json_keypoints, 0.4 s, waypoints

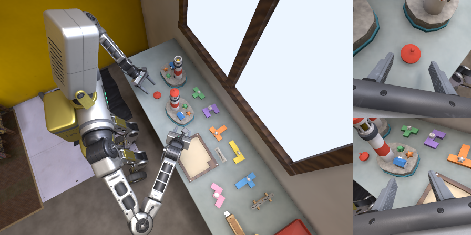R 399 -170 188, 46 59 -67, 79 -62 0, 60. L 324 204 72, 47 -50 -73, -72 -69 0, 68. Base. Camera 253 -471 1175, 13 36 -92, 94 -34 0
{"right": {"points": [343.9, -240.9, 268.3, 367.1, -145.7, 188.3, 430.2, -194.9, 188.1]}, "left": {"points": [267.5, 263.6, 159.8, 292.3, 173.7, 72.4, 355.7, 234.5, 72.1]}, "base": [0.0, 0.0, 0.000]}

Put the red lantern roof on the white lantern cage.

{"right": {"points": [344.3, -240.1, 268.6, 367.3, -145.0, 188.5, 430.4, -194.2, 188.1]}, "left": {"points": [295.9, 235.3, 108.5, 320.7, 145.5, 21.0, 384.1, 206.2, 20.7]}}
